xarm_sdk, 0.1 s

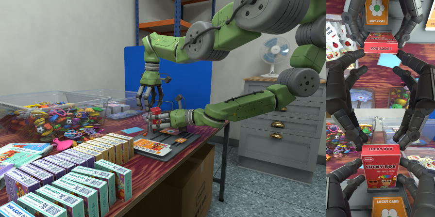R 547 -45 57, 98 -1 -20, -1 -100 0, 65, tips 18 -41 147, 18 41 147, -18 41 147, -18 -41 147. L 581 -47 109, 7 0 -100, 1 100 0, 57, tips 18 36 147, 18 -36 146, -18 -34 147, -18 34 146. Base. Camera 98 622 269, 52 -83 -20, -85 -53 1
right.set_servo_cartesian([546.6, -45.4, 56.7, 179.6, -78.4, -0.1])
right.set_gripper_position(441)
right.move_thumb(18.4, -40.9, 146.8)
right.move_index(18.4, 40.6, 146.6)
right.move_middle(-18.4, 41.0, 146.7)
right.move_ring(-18.4, -40.8, 146.5)
left.set_servo_cartesian([581.2, -46.8, 108.7, 179.9, 4.2, 179.6])
left.set_gripper_position(382)
left.move_thumb(18.4, 36.2, 146.7)
left.move_index(18.4, -36.5, 146.5)
left.move_middle(-18.4, -33.8, 146.7)
left.move_ring(-18.4, 33.7, 146.5)
base.move(0.0, 0.0, 0.0)

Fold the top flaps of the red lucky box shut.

right.set_servo_cartesian([547.0, -45.4, 56.6, 179.6, -78.4, -0.5])
right.set_gripper_position(445)
right.move_thumb(18.4, -40.3, 146.8)
right.move_index(18.4, 40.7, 146.6)
right.move_ring(-18.4, -40.5, 146.5)
left.set_servo_cartesian([581.0, -46.6, 108.6, 179.9, 4.2, 179.6])
left.set_gripper_position(281)
left.move_thumb(18.4, 34.0, 146.5)
left.move_index(18.4, -33.9, 146.1)
left.move_middle(-18.4, -33.5, 146.7)
left.move_ring(-18.4, 33.3, 146.4)
base.move(-0.1, 0.0, 0.0)
